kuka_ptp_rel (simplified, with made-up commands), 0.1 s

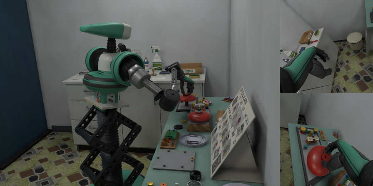R joints 32 54 -26 130 37 -88 46, 466 -211 101, 0 0 -100, 100 -1 0, 24, tips 15 28 124, 24 67 125, 6 68 125, -10 42 56, -22 42 51. L joints 15 49 23 127 57 -100 11, 431 365 192, 0 1 -100, -100 9 0, 30, tips 15 -24 125, 24 -69 126, 6 -69 125, -10 -41 66, -21 -39 59. Torso joints 238. Base. Camera -722 -1625 648, 49 83 -28, 85 -52 -7

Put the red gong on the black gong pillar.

R: PTP_REL {A1 -0.62, A2 0.21, A3 0.19, A4 0.17, A5 -0.21, A6 0.65, A7 0.20}
R: GRIP(9.3)
